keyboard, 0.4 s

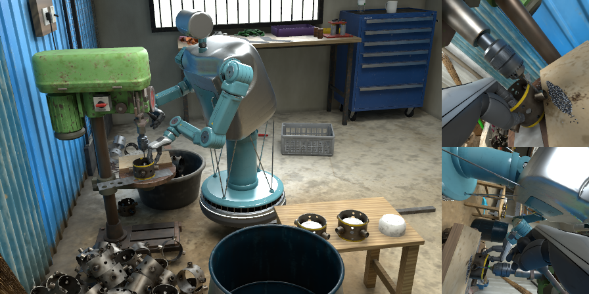R -380 737 2093, -26 46 -85, 84 -33 -43, 0, tips 14 55 119, 22 45 124, 5 38 119. L -360 842 1863, -21 95 -22, 73 30 62, 1, tips 15 -37 124, 21 -51 126, 4 -55 126. Base. Camera 897, -1 38 92, 100 4 0

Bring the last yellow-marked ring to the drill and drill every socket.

R> a1 f1 j1 L> x1
